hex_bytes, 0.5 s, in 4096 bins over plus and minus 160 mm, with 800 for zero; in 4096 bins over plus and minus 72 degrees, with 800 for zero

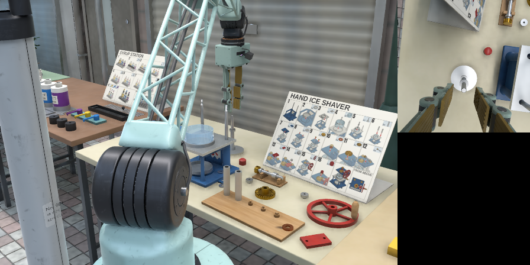R 123 481 1625, 0 100 0, -69 0 -72, 45. Base. Camera 686, -1 35 94, 100 3 0

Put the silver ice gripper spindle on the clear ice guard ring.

7FB7F8A597FF8007F1BF3800800800
